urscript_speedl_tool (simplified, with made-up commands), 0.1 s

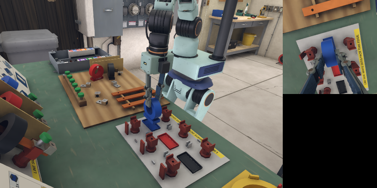R 64 367 621, 0 100 1, 85 0 52, 30. Base. Camera 491, 3 48 87, 100 -5 0

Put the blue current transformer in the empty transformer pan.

speedl(in_tool([-0.004, -0.002, 0.041, 0.00, 0.00, 0.00]), a=5)
rq_move(255)
set_base([0.000, 0.000, 0.00])
